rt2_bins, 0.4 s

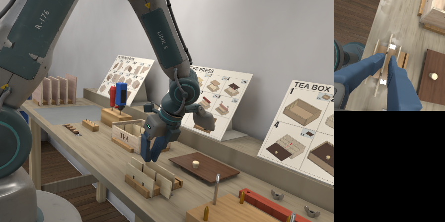R 376 -243 90, 31 30 -90, 70 -71 0, 13. Base. Camera -380 -326 398, 97 7 -22, 9 -99 9

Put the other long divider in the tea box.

0 125 127 124 129 129 128 218 128 128 128
